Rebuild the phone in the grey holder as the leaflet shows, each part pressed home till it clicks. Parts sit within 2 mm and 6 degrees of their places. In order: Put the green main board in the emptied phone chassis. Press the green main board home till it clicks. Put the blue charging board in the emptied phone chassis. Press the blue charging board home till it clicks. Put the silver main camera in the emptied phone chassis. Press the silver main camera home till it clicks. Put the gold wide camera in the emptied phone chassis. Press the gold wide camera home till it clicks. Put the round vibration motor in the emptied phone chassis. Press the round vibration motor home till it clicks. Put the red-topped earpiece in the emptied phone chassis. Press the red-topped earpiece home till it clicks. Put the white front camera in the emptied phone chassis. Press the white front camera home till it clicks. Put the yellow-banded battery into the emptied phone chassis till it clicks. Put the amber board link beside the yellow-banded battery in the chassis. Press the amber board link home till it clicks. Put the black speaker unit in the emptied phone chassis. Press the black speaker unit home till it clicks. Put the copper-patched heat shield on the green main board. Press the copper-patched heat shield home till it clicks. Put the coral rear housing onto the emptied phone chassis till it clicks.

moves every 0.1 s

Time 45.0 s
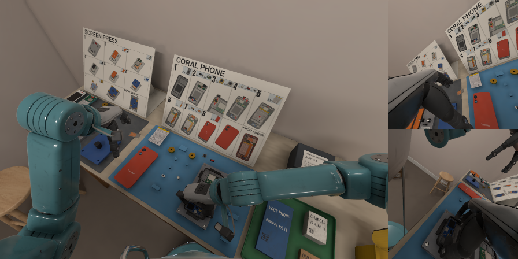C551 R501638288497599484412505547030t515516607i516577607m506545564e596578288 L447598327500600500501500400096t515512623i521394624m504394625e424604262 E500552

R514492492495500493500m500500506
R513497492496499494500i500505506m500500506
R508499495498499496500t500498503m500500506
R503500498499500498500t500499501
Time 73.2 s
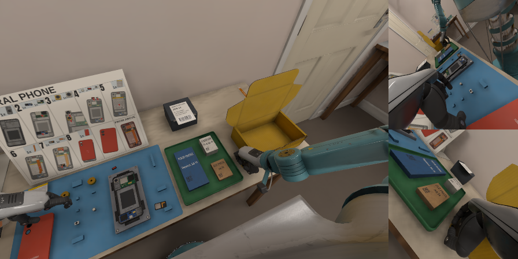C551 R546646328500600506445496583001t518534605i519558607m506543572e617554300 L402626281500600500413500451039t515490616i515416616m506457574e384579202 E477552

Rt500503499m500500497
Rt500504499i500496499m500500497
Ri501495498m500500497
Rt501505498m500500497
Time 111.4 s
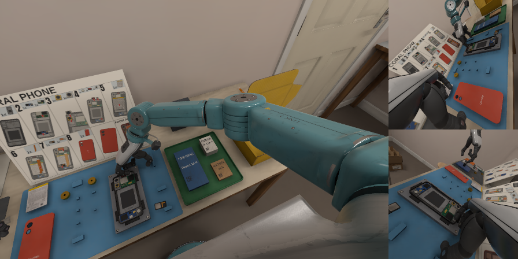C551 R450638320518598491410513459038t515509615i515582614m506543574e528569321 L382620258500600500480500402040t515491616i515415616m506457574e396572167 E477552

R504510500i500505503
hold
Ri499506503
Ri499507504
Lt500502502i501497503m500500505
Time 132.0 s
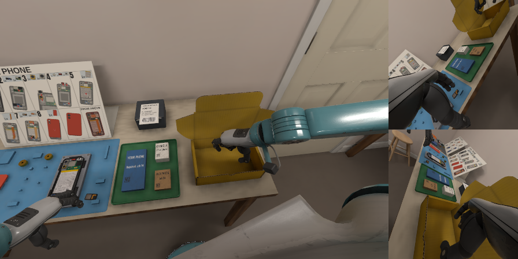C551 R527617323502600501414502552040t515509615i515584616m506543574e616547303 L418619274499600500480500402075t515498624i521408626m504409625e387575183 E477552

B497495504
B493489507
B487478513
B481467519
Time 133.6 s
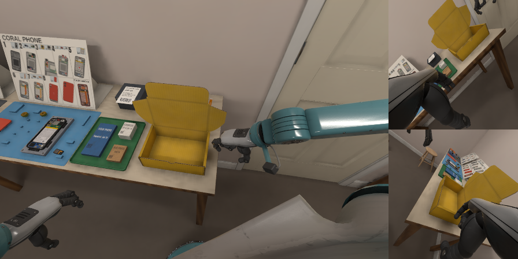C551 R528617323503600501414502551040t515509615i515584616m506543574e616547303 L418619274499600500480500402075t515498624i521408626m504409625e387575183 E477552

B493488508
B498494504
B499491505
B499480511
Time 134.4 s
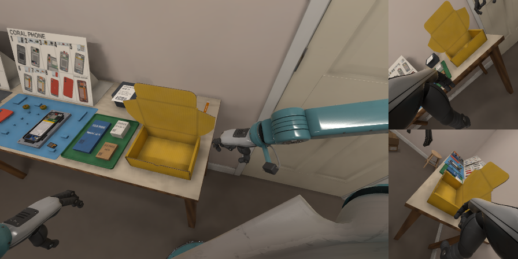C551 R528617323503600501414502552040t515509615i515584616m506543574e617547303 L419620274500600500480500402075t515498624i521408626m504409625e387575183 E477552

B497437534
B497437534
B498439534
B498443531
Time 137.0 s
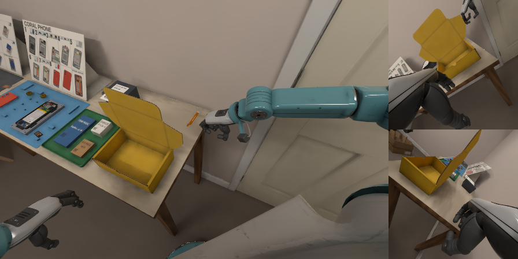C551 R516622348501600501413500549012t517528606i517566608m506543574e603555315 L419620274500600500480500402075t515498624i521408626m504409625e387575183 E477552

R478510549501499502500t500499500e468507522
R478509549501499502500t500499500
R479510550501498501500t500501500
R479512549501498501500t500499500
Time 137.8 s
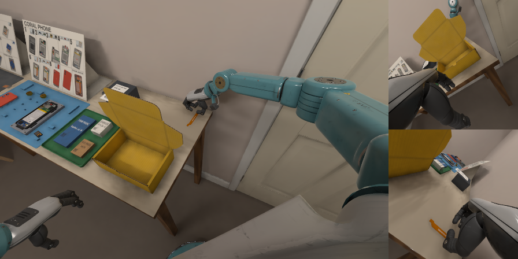C551 R499632385497600501411497546007t517530606i518563608m506543574e571563328 L419620274500600500480500402075t515498624i521408626m504409625e387575183 E477552

R499512505
hold
hold
hold
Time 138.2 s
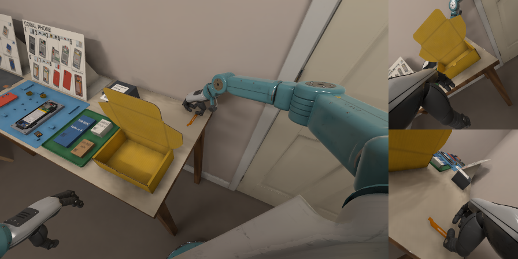C551 R498635387496600502411496546007t517531606i518563608m506543575e569565327 L419620274500600500480500402075t515498624i521408626m504409625e387575183 E477552

hold
hold
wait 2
R500508500
R501516500
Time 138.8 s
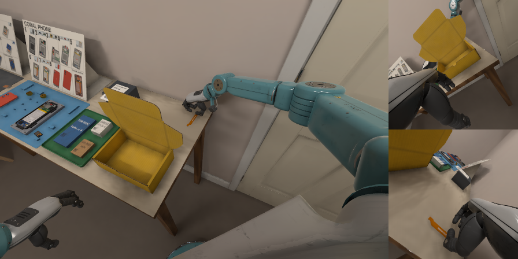C551 R498636387497600502411496546007t517531606i518563608m506543575e568566327 L419620274500600500480500402075t515498624i521408626m504409625e387575183 E477552

R500522500
R500521500
R500517500
R500512500
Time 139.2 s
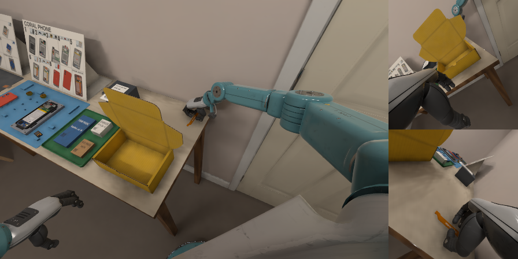C551 R499645387497600502411496546007t517531606i518563608m506543575e564570326 L419620274500600500480500402075t515498624i521408626m504409625e387575183 E477552

R499507500
R500503500
hold
Rt501499501
hold
Rt500504501i500495501
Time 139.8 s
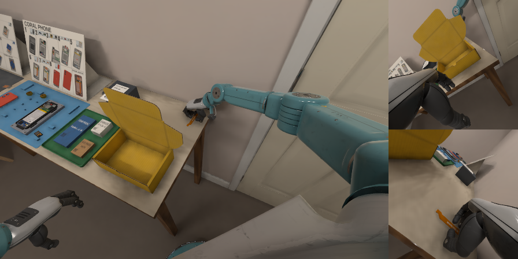C551 R498646387496600502411496546007t517531606i518563608m506543575e563571326 L419620274500600500480500402075t515498624i521408626m504409625e387575183 E477552

R500502500i500495500
hold
R501502499t501503500i501495500
Rt500502500i500495500
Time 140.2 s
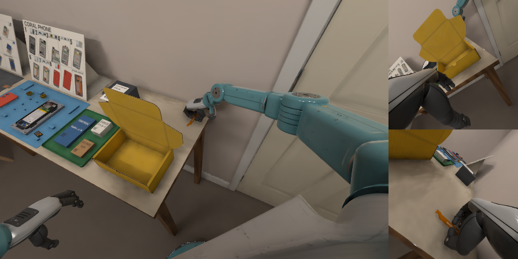C551 R498646387496600502411496546001t517535606i518558608m506543575e563571326 L419620274500600500480500402075t515498624i521408626m504409625e387575183 E477552

Rt500498499i500499499
R501502499t501501498i501497498m500500498
Rm500500497
Rt501503499m500500497
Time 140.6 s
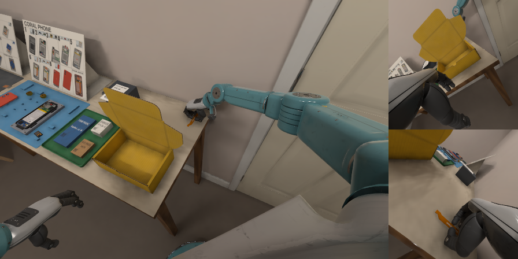C551 R498646387496600502411496546001t518534605i519557607m506543573e564571325 L419620274500600500480500402075t515498624i521408626m504409625e387575183 E477552

Ri500497499m500500497
Rt500502500m500500497
Ri500497499
Rm500501498
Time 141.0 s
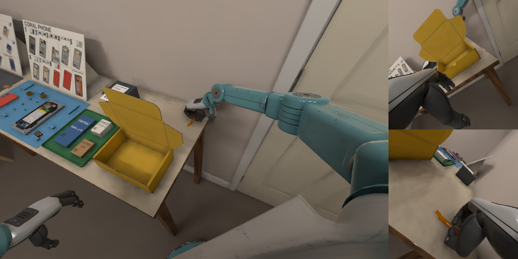C551 R498646387496600502411496546000t518535605i519557607m506543569e564571326 L419620274500600500480500402075t515498624i521408626m504409625e387575183 E477552

R501500500
R500495500
R500489499
R500482498t500503499i500497499
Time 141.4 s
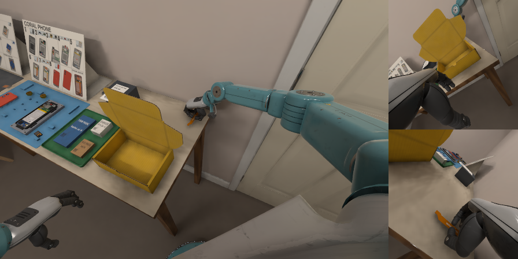C551 R498643386497600502411496546001t518535606i519556607m506544568e565570326 L419620274500600500480500402075t515498624i521408626m504409625e387575183 E477552

R502478495500499500500
R504474489500498500500
R505473482500498500500
R508474473500498500500
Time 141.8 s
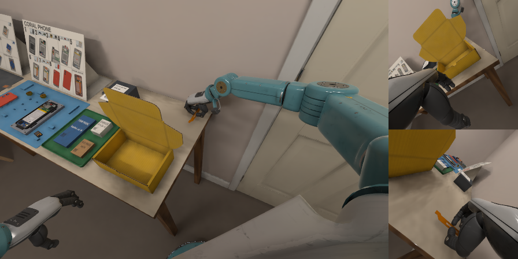C551 R500632381497600503410496544001t518535606i519556608m506544568e575565326 L419620274500600500480500402075t515498624i521408626m504409625e387575183 E477552

R511477464499498500500
R513482456499497500500
R514487452499497500500e536487487
R515490449499497500500e534488485
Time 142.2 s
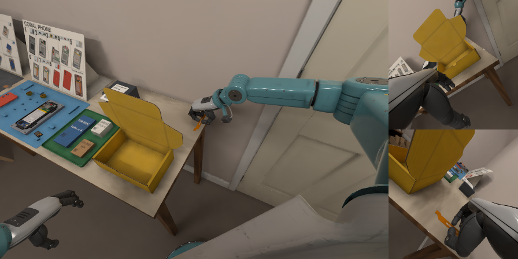C551 R506625363497600503409496541001t518535606i519556608m506544568e590559322 L419620274500600500480500402075t515498624i521408626m504409625e387575183 E477552

R515491449499497500500
R515492448499497500500
R515491449499497500500
R515491449499497500500
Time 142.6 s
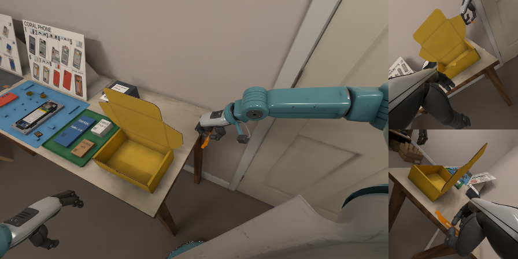C551 R513621341496600502407496537000t518535606i519556608m506544568e603555315 L419620274500600500480500402075t515498624i521408626m504409625e387575183 E477552

R515491449499497500500
R514492452
R513493456499498500500
R510495466499498500500
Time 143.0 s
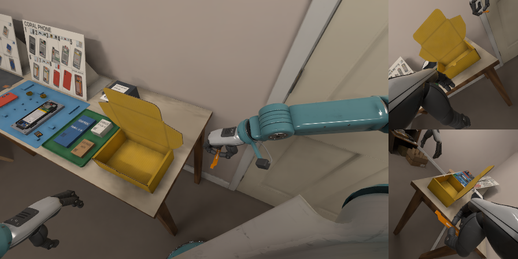C551 R519618322496600502406496534001t518535606i519556608m506544568e612552307 L419620274500600500480500402075t515498624i521408626m504409625e387575183 E477552

R507496476
R503498488
hold
R500500500
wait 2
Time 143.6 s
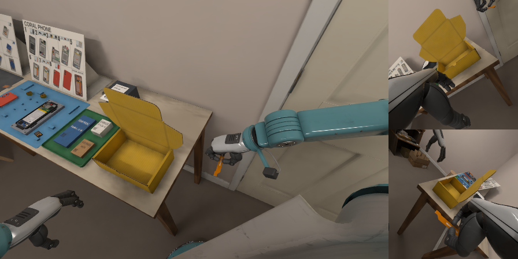C551 R520617317496600501406496534001t518535606i519556608m506544568e615550305 L419620274500600500480500402075t515498624i521408626m504409625e387575183 E477552

B501503498
B502512494
B504525487
B507538481
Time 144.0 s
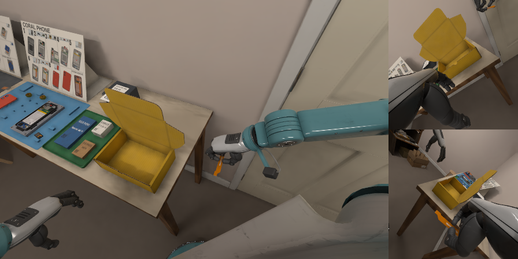C551 R520617317496600501406496533001t518535606i519556608m506544568e614550304 L418619274499600500480500402075t515498624i521408626m504409625e387575183 E477552

Ri501496498 B509548475
B511555471
B512559469
B512561468
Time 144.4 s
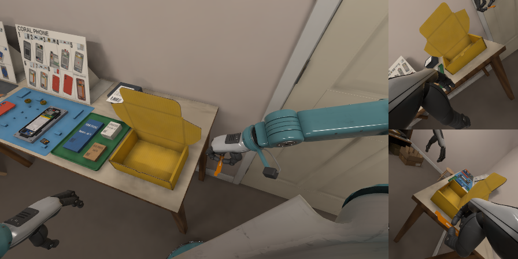C551 R520617318496600501406496533000t518535606i519556608m506544568e614550305 L418620274500600500480500402075t515498624i521408626m504409625e387575183 E477552

B512561468
B512557470
B510549474
B508539479
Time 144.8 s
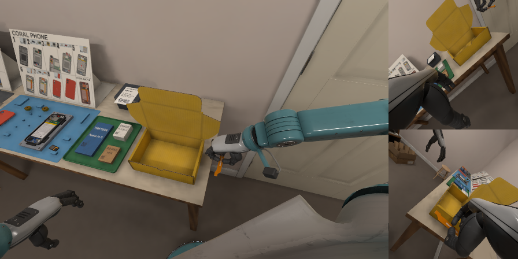C551 R520617318497600501406496534000t518535606i519556608m506544568e615550305 L419620274500600500480500402075t515498624i521408626m504409625e388575183 E477552

B505528485
B503516492
B502506496
B504507496
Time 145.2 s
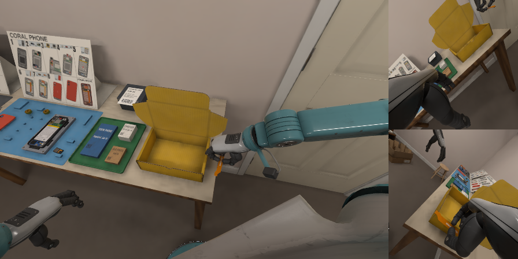C551 R520617318497600501406496534000t518535606i519556608m506544568e615550305 L419620274500600500480500402075t515498624i521408626m504409625e388575183 E477552

B508516491
B514527485
B519536481
B523543477
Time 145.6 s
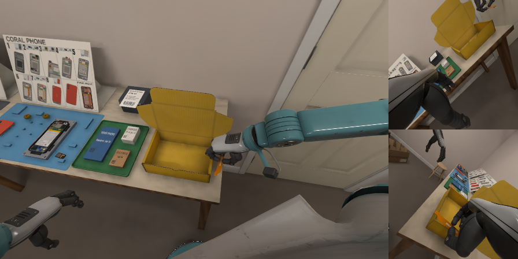C551 R520617318496600501406496533000t518535606i519556608m506544568e615550305 L419620274500600500480500402075t515498624i521408626m504409625e387575183 E477552

B526549473
B529554470
B531557469
B532559468
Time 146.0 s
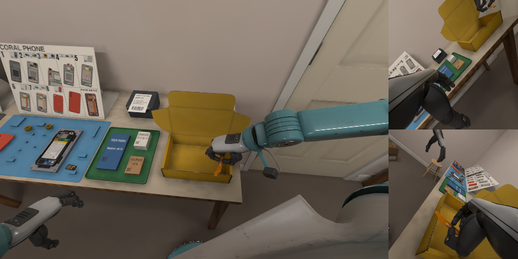C551 R520617318496600501406496533000t518535606i519556608m506544568e615550305 L419620274500600500480500402075t515498624i521408626m504409625e387575183 E477552

B532558467
B531556468
B529554470
B527549473
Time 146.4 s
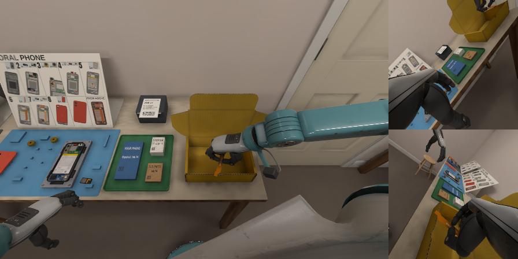C551 R520617317496600501406496534000t518535606i519556608m506544568e615550305 L419620274500600500480500402075t515498624i521408626m504409625e387575183 E477552

B524543476
B519536480
B515528485
B510519490
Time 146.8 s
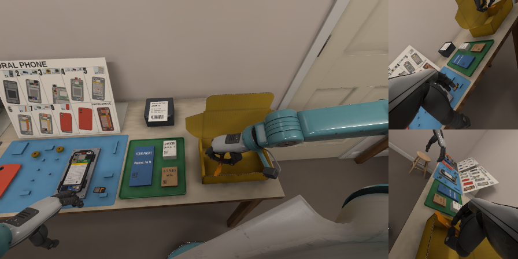C551 R520617317496600501406496534000t518535606i519556608m506544568e615550305 L419620274500600500480500402075t515498624i521408626m504409625e388575183 E477552

B505510494
B501505497
B501510495
B503520490
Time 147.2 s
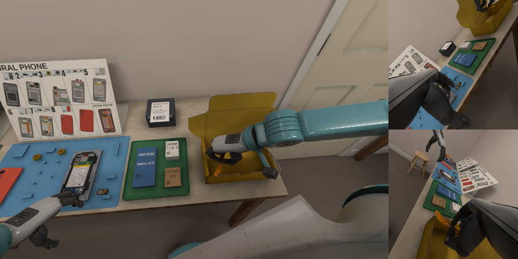C551 R519617317496600501406496533000t518535606i519556608m506544568e613550305 L418619274499600500480500402075t515498624i521408626m504409625e386575183 E477552

B506532485
B508541481
B509549476
B511555473
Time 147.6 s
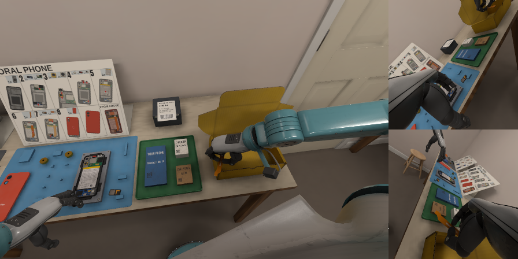C551 R520617317496600501406496533000t518535606i519556608m506544568e614550305 L418620274499600500480500402075t515498624i521408626m504409625e387575183 E477552

B512561470
B512564469
B513566468
B513565468
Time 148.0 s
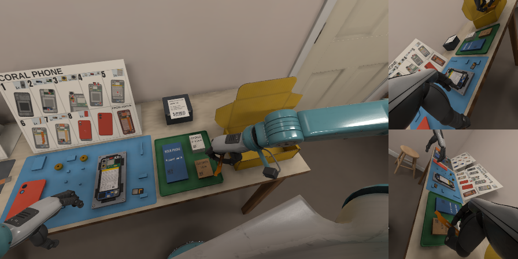C551 R520617318496600501406496534000t518535606i519556608m506544568e615550305 L419620274500600500480500402075t515498624i521408626m504409625e387575183 E477552

B512564468
B512561470
B511556472
B509549476
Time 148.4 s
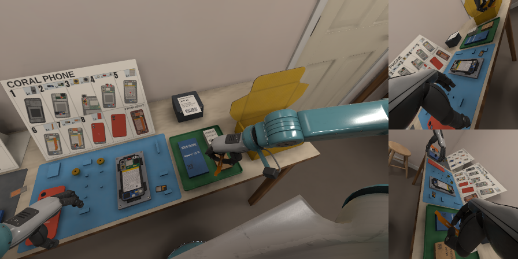C551 R520617318496600501406496534000t518535606i519556608m506544568e615550305 L419620274500600500480500402075t515498624i521408626m504409625e388575183 E477552

B508542479
B506534484
B504524488
B502513493
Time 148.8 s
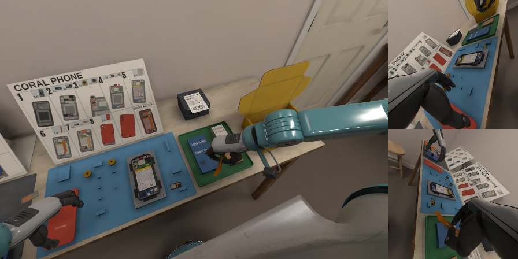C551 R520617318497600501406496534000t518535606i519556608m506544568e615550305 L419620274500600500480500402075t515498624i521408626m504409625e388575183 E477552

hold
hold
hold
hold
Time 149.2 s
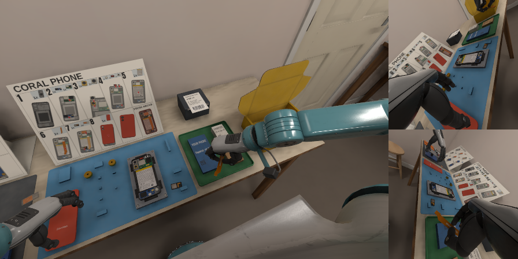C551 R520617317496600501406496533000t518535606i519556608m506544568e614550305 L418620274500600500480500402075t515498624i521408626m504409625e387575183 E477552

hold
hold
R495501500500499500500
R489503499500498500500
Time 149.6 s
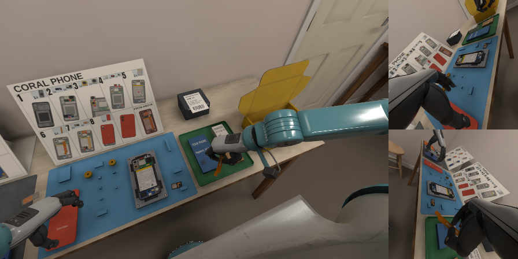C551 R519617317496600501406496533000t518535606i519556608m506544568e614551305 L418620274500600500480500402075t515498624i521408626m504409625e387575183 E477552

R482504499500495500500
R477505499500492500500
R471507499500490500500
R466508499500488500500
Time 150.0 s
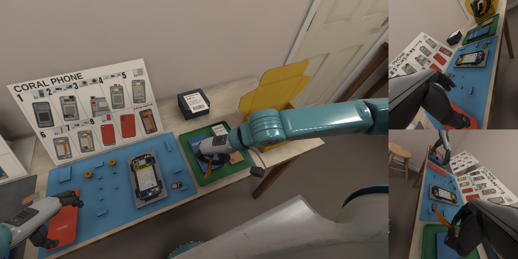C551 R510619317496600501403496523000t518535606i519556608m506544568e606557311 L418620274500600500480500402075t515498624i521408626m504409625e387575183 E477552

R460510499500486500500
R454511498500484500500
R450512498500482501500
R447512498500481501500e446510523
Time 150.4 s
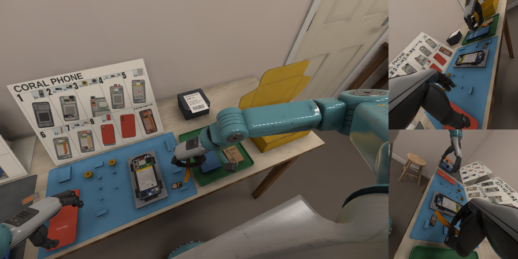C551 R491624316496600500400496501001t518535606i519556608m506544568e588565321 L419620274499600500480500402075t515498624i521408626m504409625e387575183 E477552

R446513498500481501500
R447514498501481500500
R451516498501481500500
R457518498500483501500
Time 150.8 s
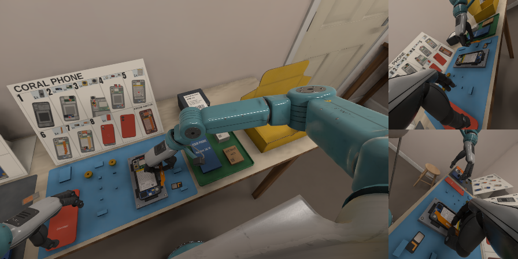C551 R470630315497600499404497473001t518535606i519556608m506544568e564568327 L419620274499600500480500402075t515498624i521408626m504409625e387575183 E477552

R471519499500488501500
R485519499500493500500
R495512500
R499504500501499501500
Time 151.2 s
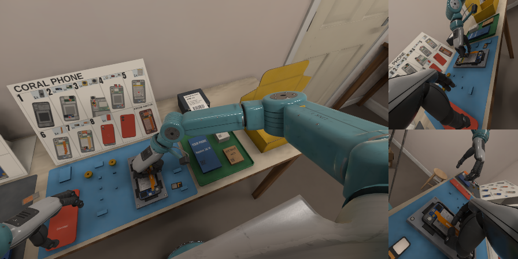C551 R461637314497600498408496461001t518535606i519556608m506544568e553572325 L419620274500600500480500402075t515498624i521408626m504409625e387575183 E477552

hold
hold
R499505500500503500500
R499509500501505500500
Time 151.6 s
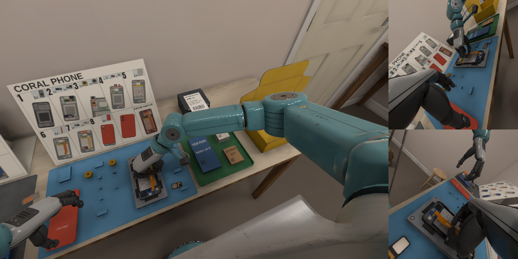C551 R461638314496600499408496462001t518535606i519556608m506544568e553572325 L419620274500600500480500402075t515498624i521408626m504409625e387575183 E477552

R499509500
R500505500
R500503501
hold
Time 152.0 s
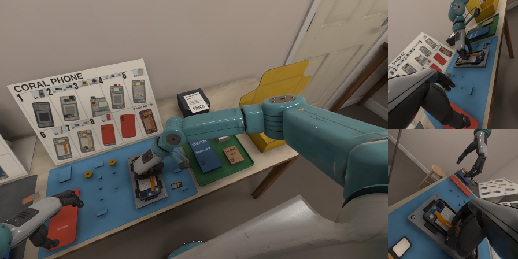C551 R461641314496600500406496465000t517535606i519556608m506544568e553573324 L419620274500600500480500402075t515498624i521408626m504409625e387575183 E477552

R500501500
hold
hold
R500501500499500500500t500501500i500499500
R500501500498500500500t499491506i498510505m500500502
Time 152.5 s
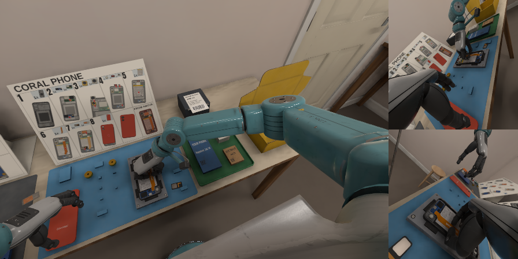C551 R461641314496600499406496465000t517535606i519556608m506544568e553574324 L419620274500600500480500402075t515498624i521408626m504409625e387575183 E477552

Rt498481509i497523508m500499504
R500501500t498476509i496527508m500499504
Rt498476506i497526505m500500504
R503506501500500498500t497476504i498521503
